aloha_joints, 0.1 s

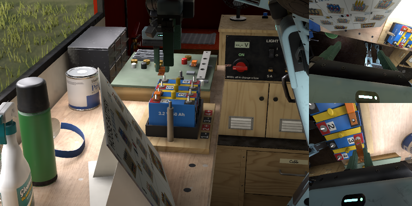R joints 122 20 -97 97 102 -87 -15, 461 -51 173, 0 -1 -100, 100 1 0, 18. L joints 4 126 36 111 -51 92 -142, 375 339 345, 0 0 -100, 0 -100 0, 110. Torso joints 466. Base. Camera 228 1389 669, 16 -91 -39, -99 -17 -2
[0.065, 2.207, 0.637, 1.933, -0.892, 1.606, -2.478, 1.00, 2.128, 0.354, -1.693, 1.693, 1.782, -1.511, -0.264, 0.16, 0.466, 0.000, 0.000, 0.000]

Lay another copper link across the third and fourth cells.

[0.065, 2.207, 0.637, 1.933, -0.892, 1.606, -2.478, 1.00, 2.122, 0.354, -1.697, 1.698, 1.776, -1.505, -0.259, 0.00, 0.466, 0.000, 0.000, 0.000]
